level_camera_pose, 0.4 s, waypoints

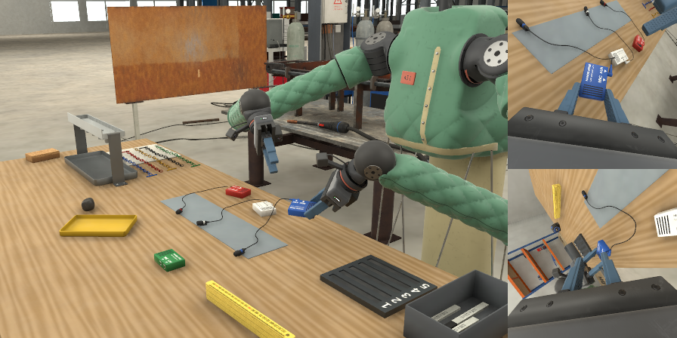R 42 361 1219, 21 60 -77, -2 79 61, 32. L 135 445 1128, -57 68 45, 37 -28 89, 44. Camera 1369, -1 29 96, 100 2 0
R511590555521560423498579561032 L534611532443568545537472589044

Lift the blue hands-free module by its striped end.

R511591554 L531608533436565541511455589034
